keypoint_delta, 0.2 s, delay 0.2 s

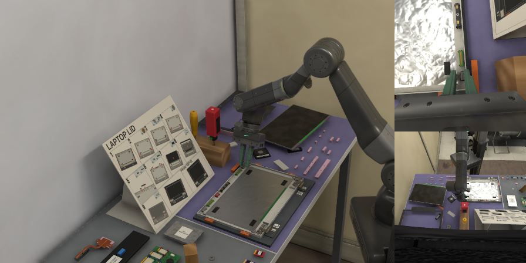R 98 1108 1585, -22 90 -36, -84 1 54, 15. Base. Camera 1142, -4 52 86, 100 7 0

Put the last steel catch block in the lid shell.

R498491501495501503503500498 B500500500
